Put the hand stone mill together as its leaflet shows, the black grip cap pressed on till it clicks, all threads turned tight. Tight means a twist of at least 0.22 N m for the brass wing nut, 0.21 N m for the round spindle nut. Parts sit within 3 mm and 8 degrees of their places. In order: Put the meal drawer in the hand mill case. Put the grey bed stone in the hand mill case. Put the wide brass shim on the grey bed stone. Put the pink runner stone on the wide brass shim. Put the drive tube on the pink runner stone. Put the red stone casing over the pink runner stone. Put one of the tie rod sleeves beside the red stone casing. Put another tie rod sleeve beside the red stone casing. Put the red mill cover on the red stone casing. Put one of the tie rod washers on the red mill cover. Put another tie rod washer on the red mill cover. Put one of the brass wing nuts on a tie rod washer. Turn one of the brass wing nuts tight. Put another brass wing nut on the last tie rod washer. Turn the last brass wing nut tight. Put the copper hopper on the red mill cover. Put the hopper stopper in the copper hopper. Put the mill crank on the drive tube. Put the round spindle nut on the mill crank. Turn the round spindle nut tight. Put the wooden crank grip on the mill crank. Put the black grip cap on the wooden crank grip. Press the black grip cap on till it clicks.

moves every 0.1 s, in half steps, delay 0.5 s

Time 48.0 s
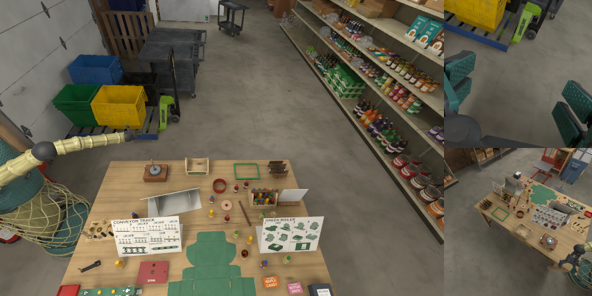C549 R323813562489561579599499515104e255731434

hold
hold
hold
R500500500
hold
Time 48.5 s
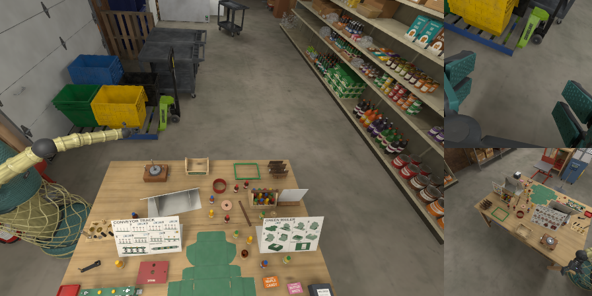C549 R316813568486560578598500518104e252731438

hold
R501524498500500500460
R500554492498502501460
R498584475495506503460
R495598455491512504460
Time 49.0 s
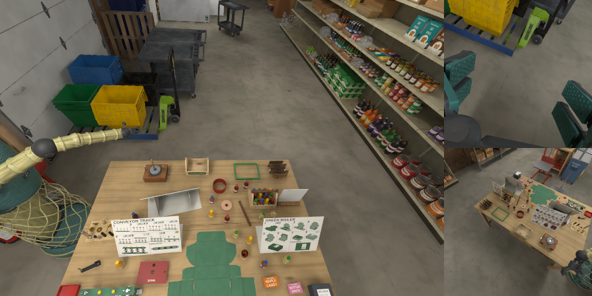C549 R316813568486560578598499519104e252731439

R490594427483518508482
R490576406479524509500
R489554394477528508500
R487538387475530510500
R488522383475534510500
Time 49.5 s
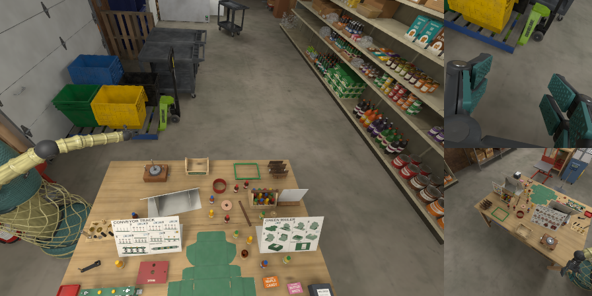C549 R315826564487562577599501516058e255736437

R488514383477534508500
R488508381478536506500
R490506381478536505500
R490506381478538505500
R489506383481538503500
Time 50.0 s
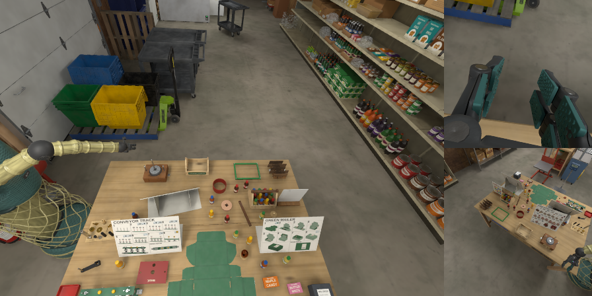C549 R313843538499575566599510490047e252721430

R488506383483538502500
R488506381484540500500
R490506381484540498500
R489506383486540496500
R489506383487540494500
